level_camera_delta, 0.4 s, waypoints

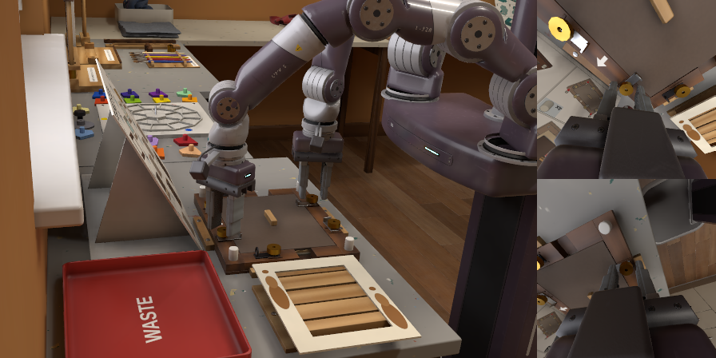R 124 499 1192, 0 100 0, 100 0 7, 33. L -48 498 1015, 1 100 0, 80 -1 -60, 34. Base. Camera 549, 2 37 93, 100 -6 0

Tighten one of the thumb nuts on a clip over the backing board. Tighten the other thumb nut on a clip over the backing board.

R500498500500389500500 L500498500499389500500 B500500500
